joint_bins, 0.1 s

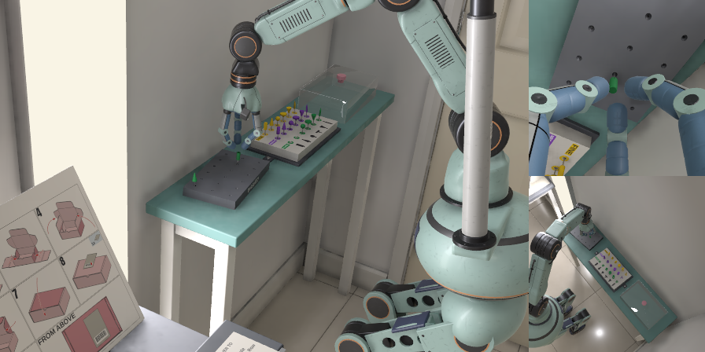R joints -25 22 91 -6 57 22, 462 211 90, 0 0 -100, 100 9 0, 16, tips 0 -16 147, 14 8 147, -14 8 147. Torso joints 157. Base. Camera -288 1576 872, 39 -78 -49, -87 -48 9

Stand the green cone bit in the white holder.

121 136 115 127 133 133 29 128 128 128 128 128 128 128 128 128 128 128 128 128
